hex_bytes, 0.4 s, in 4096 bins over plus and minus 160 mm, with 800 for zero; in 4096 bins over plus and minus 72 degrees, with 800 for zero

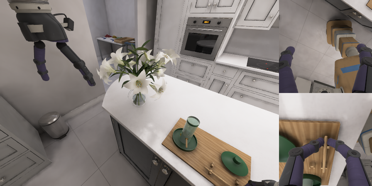R 424 588 83, -16 98 14, -67 0 -74, 3, tips 0 -10 146, 0 10 147. L -205 145 256, 0 100 0, 98 0 -19, 126, tips 0 75 146, 0 -74 147. Base. Camera 624, 0 61 79, 100 0 0

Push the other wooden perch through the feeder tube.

7C57D975A7FC7FF7F3FFF80082D7EA8007D37E28018047FF800800800000800800800800800800800800800
